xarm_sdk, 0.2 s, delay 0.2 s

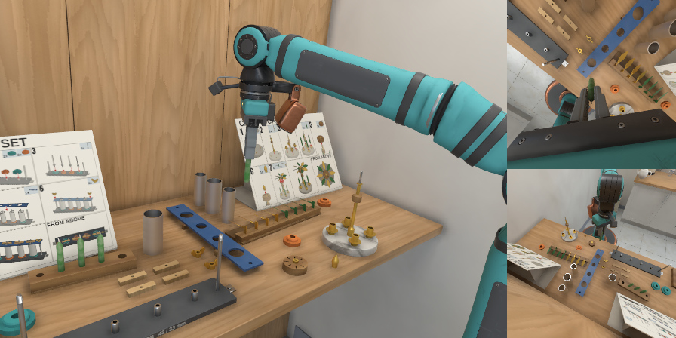R 579 56 276, 1 1 -100, 72 -70 0, 12. Camera 56 700 517, 59 -74 -32, -77 -64 8
arm.set_servo_cartesian([579.1, 56.0, 275.7, -180.0, -0.7, 45.7])
arm.set_gripper_position(89)

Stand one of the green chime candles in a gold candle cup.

arm.set_servo_cartesian([522.0, -43.6, 292.8, -180.2, -0.2, 35.6])
arm.set_gripper_position(66)
